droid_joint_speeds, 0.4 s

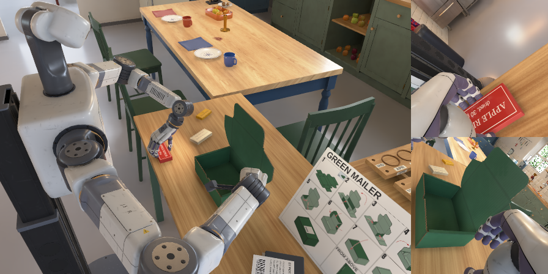R joints 91 77 -107 114 115 -29 -40, 492 -240 954, 14 22 -97, 52 81 26, 45, tips 15 17 124, 21 77 126, 4 77 125, -12 77 121, -28 79 109. L joints 61 52 -89 105 97 -96 -127, 350 253 798, 0 0 -100, 100 0 0, 51, tips 16 -14 124, 21 -80 126, 4 -81 125, -13 -80 122, -28 -77 109. Torso joints 698. Base. Camera 123 -854 1700, 29 74 -60, 93 -38 -2

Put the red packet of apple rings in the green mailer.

[0.00, 0.00, 0.00, 0.00, 0.00, 0.00, 0.00, 0.53, 0.000, 0.000, 0.000, 0.000, 0.000, 0.000, 0.000, 0.000, 0.000, 0.000, 0.000, 0.000, 0.000, 0.000, 0.000, 0.07, 0.04, 0.06, 0.10, 0.09, -0.08, 0.08, 0.63, 0.000, 0.000, 0.000, 0.000, 0.007, 0.000, -0.001, 0.004, 0.001, 0.000, 0.000, 0.000, 0.000, 0.003, 0.000, 0.000, 0.000, 0.000, 0.000]
